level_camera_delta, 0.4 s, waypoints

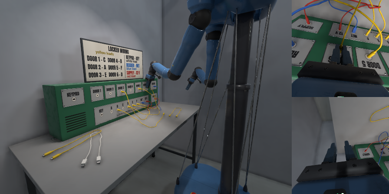R 460 169 1484, -42 88 21, -46 0 -89, 29. L 12 121 1314, -31 93 22, -58 0 -82, 10. Base. Camera 1157, 0 17 99, 100 2 0

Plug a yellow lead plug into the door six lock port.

R498501502500500500500 L488501509501500501490 B500500500
